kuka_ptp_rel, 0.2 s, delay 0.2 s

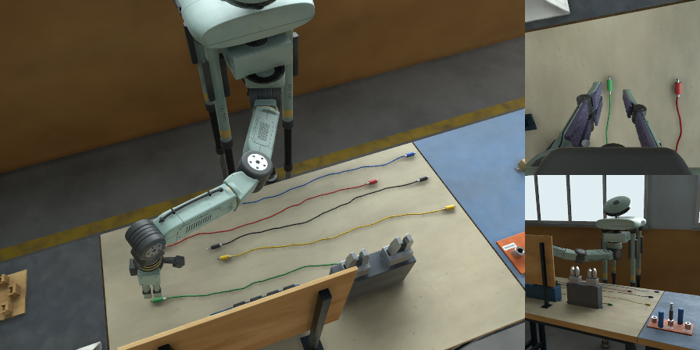R joints 23 93 69 48 -82 -97 32, 696 -530 94, -1 -21 -98, -98 22 -3, 34. Torso joints 603. Base. Camera 1176 -351 1099, -57 19 -80, 37 93 -4

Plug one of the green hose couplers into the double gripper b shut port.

; hold
